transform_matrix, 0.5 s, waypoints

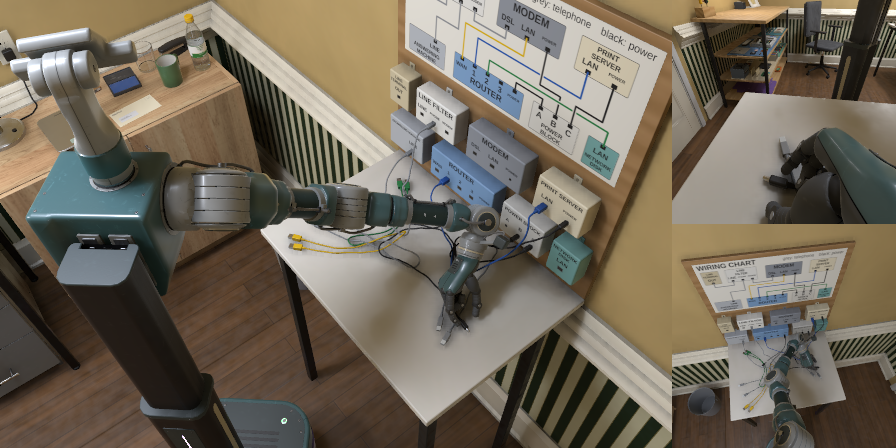R 134 -633 21, -50 -30 -81, -52 85 0, 18, tips 15 27 124, 14 76 125, 6 44 74, -10 40 66, -21 39 60. Base. Camera -626 -486 1248, 64 11 -76, 8 -99 -8
matrix: -0.693 -0.523 -0.495 0.134 -0.428 0.852 -0.301 -0.633 0.580 0.003 -0.815 0.021; gripper: 0.018; thumb: 0.015 0.027 0.124; index: 0.014 0.076 0.125; middle: 0.006 0.044 0.074; ring: -0.010 0.040 0.066; little: -0.021 0.039 0.060
base: 0.000 0.000 0.000

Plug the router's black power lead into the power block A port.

matrix: -0.694 -0.523 -0.495 0.134 -0.428 0.852 -0.302 -0.634 0.580 0.003 -0.815 0.021; gripper: 0.000; thumb: 0.017 0.051 0.117; index: 0.018 0.050 0.119; middle: 0.006 0.044 0.072; ring: -0.010 0.040 0.064; little: -0.021 0.039 0.057
